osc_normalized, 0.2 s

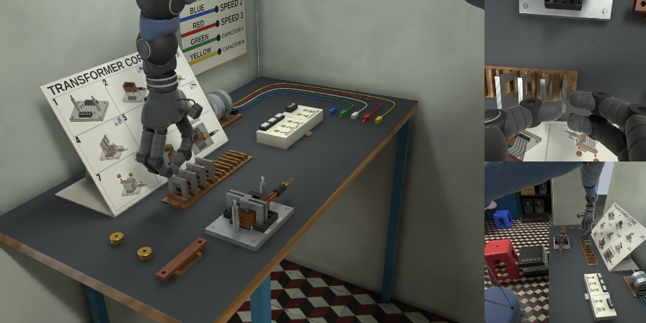R 616 -657 901, 0 0 -100, 84 54 0, 6, tips 0 -15 159, 15 14 161, -15 13 160. Camera 833 262 1390, -34 -82 -46, -92 40 -5

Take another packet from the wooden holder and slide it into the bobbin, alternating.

[-0.021, 0.019, -0.057, 0.000, 0.000, 0.000, 0.92, 0.000, 0.000, 0.000, 0.000, 0.000, 0.000, 0.000, 0.000, 0.000]
